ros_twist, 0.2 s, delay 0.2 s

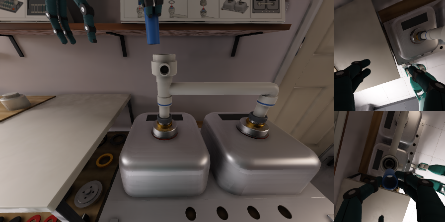R 557 39 346, 5 -20 -98, -94 -35 3, 24, tips 0 -21 145, 12 19 146, -12 21 146. L 557 237 293, 0 -1 -100, -39 -92 1, 83, tips 0 50 145, 12 -50 147, -12 -50 147. Base. Head 0 30. Camera 198 0 268, 87 0 -50, 0 -100 0

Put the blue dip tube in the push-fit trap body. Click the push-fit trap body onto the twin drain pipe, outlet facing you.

right_twist: {linear: {x: 0.019, y: -0.059, z: -0.064}, angular: {x: 0.05, y: 0.02, z: 0.00}}
right_gripper: {position: 0.010}
right_thumb: {thumb_x: 0.000, thumb_y: 0.000, thumb_z: 0.000}
right_index: {index_x: 0.000, index_y: 0.000, index_z: 0.000}
right_middle: {middle_x: 0.000, middle_y: 0.000, middle_z: 0.000}
left_twist: {linear: {x: 0.000, y: 0.000, z: 0.000}, angular: {x: 0.00, y: 0.00, z: 0.00}}
left_gripper: {position: 0.083}
left_thumb: {thumb_x: 0.000, thumb_y: 0.000, thumb_z: 0.000}
left_index: {index_x: 0.000, index_y: 0.000, index_z: 0.000}
left_middle: {middle_x: 0.000, middle_y: 0.000, middle_z: 0.000}
cmd_vel: {linear: {x: 0.000, y: 0.000}, angular: {z: 0.00}}
head: {pan: 0.00, tilt: 0.00}
